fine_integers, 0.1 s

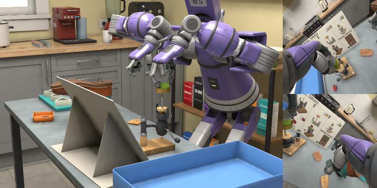R 522 -46 230, 0 0 -100, 94 -33 0, 28, tips 16 17 107, 16 77 108, 6 44 74, -10 40 66. L 607 133 249, 0 0 -100, -94 34 0, 36, tips 14 -19 124, 24 -70 125, 6 -70 126, -10 -44 56. Base. Camera 1777 1040 575, -74 -63 -24, -65 76 0
52238,-4617,23013,25645,18132,25,2835,1617,1684,10690,1601,7675,10794,616,4363,7409,-988,4008,6589,60728,13273,24935,-18020,25694,22,3561,1440,-1943,12443,2355,-7027,12497,593,-6980,12558,-1015,-4356,5556,0,0,0

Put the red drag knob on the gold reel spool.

52233,-4620,23013,25645,18138,-35,2809,1613,1683,10693,1597,7706,10792,617,4364,7419,-990,4007,6599,60661,13144,24535,-18016,25724,7,2083,1496,-3643,12132,2262,-6261,12324,571,-6167,12333,-1014,-4364,5558,-11,19,-2
